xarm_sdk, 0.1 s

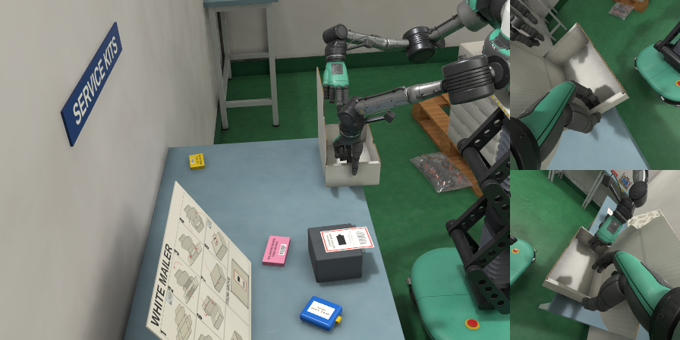R 502 -116 997, 1 1 -100, 6 100 1, 63, tips 15 8 125, 24 86 125, 6 86 126, -10 41 66, -21 39 60. L 491 107 904, -1 29 -96, -1 96 29, 5, tips 14 -40 122, 23 -60 124, 6 -61 124, -10 -43 56, -22 -42 51. Base. Camera 710 1475 1830, 4 -83 -55, -100 0 -7
right.set_servo_cartesian([502.0, -115.7, 997.1, 179.6, 0.3, 176.4])
right.set_gripper_position(561)
right.move_thumb(15.1, 7.6, 124.6)
right.move_index(23.6, 85.7, 125.1)
right.move_middle(6.3, 86.2, 125.7)
right.move_ring(-10.3, 40.6, 65.7)
right.move_little(-21.2, 38.9, 59.6)
left.set_servo_cartesian([491.4, 106.6, 904.4, 163.0, -0.4, -179.1])
left.set_gripper_position(48)
left.move_thumb(14.4, -40.0, 122.0)
left.move_index(23.2, -60.1, 124.2)
left.move_middle(6.1, -60.8, 123.5)
left.move_ring(-9.9, -43.3, 56.2)
left.move_little(-22.1, -41.8, 51.0)
base.move(0.0, 0.0, 0.0)

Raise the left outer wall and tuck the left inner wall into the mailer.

right.set_servo_cartesian([502.3, -115.4, 996.9, 179.6, 0.3, 176.4])
right.set_gripper_position(557)
right.move_thumb(15.0, 7.4, 124.6)
right.move_index(23.6, 85.6, 125.1)
right.move_middle(6.3, 85.5, 124.9)
right.move_ring(-10.4, 40.6, 65.8)
right.move_little(-20.8, 38.8, 59.6)
left.set_servo_cartesian([491.0, 107.7, 900.8, 166.9, -0.3, -179.1])
left.set_gripper_position(0)
left.move_thumb(16.4, -53.0, 117.0)
left.move_index(22.2, -51.1, 121.2)
left.move_middle(5.6, -56.0, 121.6)
left.move_ring(-10.0, -43.4, 55.9)
left.move_little(-21.7, -41.9, 50.9)
